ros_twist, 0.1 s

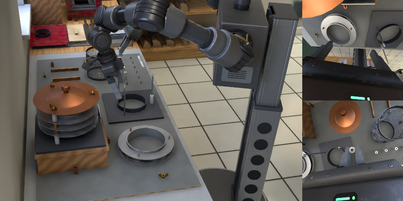R 544 -34 232, 47 17 -87, 35 -94 1, 15. L 484 301 228, -34 -4 -94, 12 -99 -1, 110. Base. Camera 215 1630 1019, 9 -84 -53, -99 -13 3

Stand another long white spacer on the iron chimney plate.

right_twist: {linear: {x: -0.034, y: 0.138, z: -0.041}, angular: {x: 0.00, y: 0.00, z: 0.00}}
right_gripper: {position: 0.000}
left_twist: {linear: {x: 0.000, y: 0.000, z: 0.000}, angular: {x: 0.00, y: 0.00, z: 0.00}}
left_gripper: {position: 0.110}
cmd_vel: {linear: {x: 0.000, y: 0.000}, angular: {z: 0.00}}
